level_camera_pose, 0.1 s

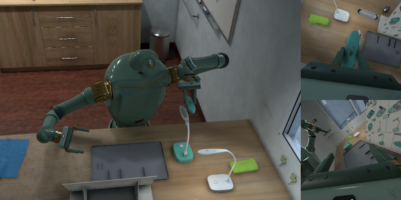R -286 1301 1223, 99 7 -11, -13 40 -91, 110. L 273 1168 1412, 10 86 -50, -98 0 -19, 39. Base. Camera 1494, 3 63 77, 100 -5 0
R428825556599507489487540409110 L568792603510586450402500481039 B500500500

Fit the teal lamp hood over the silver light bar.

L568797603510586450402500481026
